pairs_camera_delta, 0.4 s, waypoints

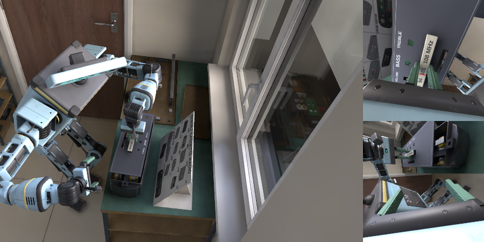R -383 219 1390, 19 -25 95, 7 97 24, 108. L -243 89 1596, -13 65 75, -99 -17 -3, 21. Base. Camera 1461, 13 -65 -75

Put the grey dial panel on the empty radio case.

R: position x=+0 y=+0 z=+0 | L: position x=-3 y=+13 z=+11 rotation rx=-0.1 ry=+0.0 rz=+0.0 grip=-9
